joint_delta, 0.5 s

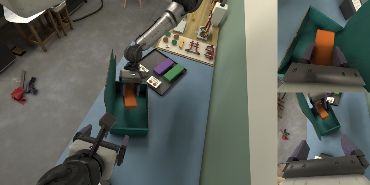R joints 28 63 -73 124 -90 48 -71, 252 -175 317, -26 67 -70, 93 36 0, 94. L joints 23 38 -113 108 -42 -44 -81, 151 63 144, 39 -59 -70, -65 -72 24, 54. Torso joints 683. Base. Camera 358 -226 723, -26 46 -85, 80 59 8

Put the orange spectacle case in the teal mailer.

L557444460469555576431494 B500500500
